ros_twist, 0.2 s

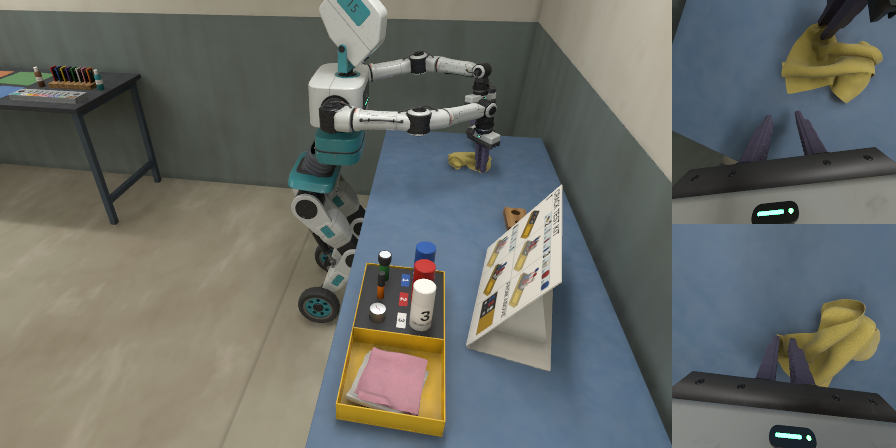R 627 -63 15, 9 8 -99, -63 77 0, 17. L 625 143 78, 10 -15 -98, -83 -56 0, 42. Base. Camera 345 -1793 888, -15 81 -57, 98 17 -1

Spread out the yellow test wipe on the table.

right_twist: {linear: {x: 0.000, y: 0.000, z: 0.000}, angular: {x: 0.00, y: 0.00, z: 0.00}}
right_gripper: {position: 0.013}
left_twist: {linear: {x: 0.000, y: 0.000, z: 0.000}, angular: {x: 0.00, y: 0.00, z: 0.00}}
left_gripper: {position: 0.042}
cmd_vel: {linear: {x: 0.000, y: 0.000}, angular: {z: 0.00}}
